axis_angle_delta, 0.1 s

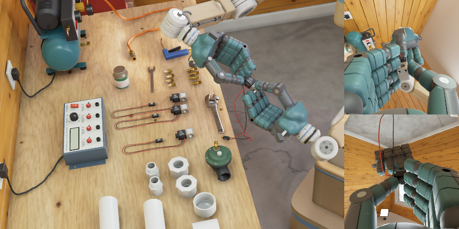R 557 -260 1210, -8 87 -49, -100 -8 2, 10, tips 0 -20 179, 43 16 183, 14 16 183, -14 16 183, -43 16 183. L 564 -193 1171, -3 -90 43, -24 42 87, 12, tips 0 25 180, 43 -14 183, 14 -14 183, -14 -14 183, -43 -14 183. Camera 1689 514 2359, -52 -51 -69, -61 78 -11

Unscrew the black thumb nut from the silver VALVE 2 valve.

right position: -0.1 -0.1 -0.2; rotation: 0.03 0.87 -0.49 24.2; gripper: 0.7; thumb: 0.0 0.1 -0.1; index: 0.0 0.0 0.0; middle: 0.0 0.0 0.0; ring: 0.0 0.0 0.0; little: 0.0 0.0 0.0
left position: 0.0 0.0 0.0; gripper: 0.0; thumb: 0.0 -2.2 -0.8; index: 0.0 1.0 -0.4; middle: 0.0 1.2 -0.5; ring: 0.0 1.5 -0.7; little: 0.0 1.0 -0.4
